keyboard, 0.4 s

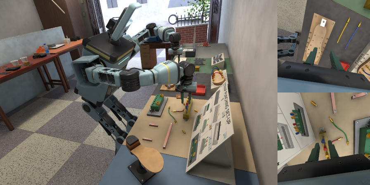R 214 544 838, 1 100 0, -93 1 37, 28. L 258 490 1374, 1 100 0, 97 0 -24, 43. Base. Camera 1443, -6 47 88, 99 12 0

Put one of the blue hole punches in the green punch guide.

R> d2 f13 q1
